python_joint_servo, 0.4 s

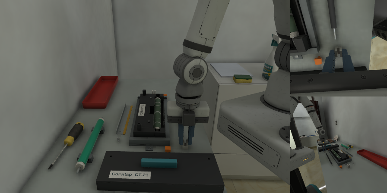R joints -82 27 136 1 17 -71, 109 356 32, 0 0 -100, -46 -89 0, 15. Torso joints 549. Base. Camera -323 661 422, 84 -35 -43, -39 -92 -2
arm.servo_j([-1.432, 0.474, 2.371, 0.010, 0.300, -1.242])
arm.gripper.move(0.015)
torso.move(0.549)
base.move(0.000, 0.000, 0.000)

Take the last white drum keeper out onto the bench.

arm.servo_j([-1.433, 0.473, 2.372, 0.010, 0.300, -1.240])
arm.gripper.move(0.026)
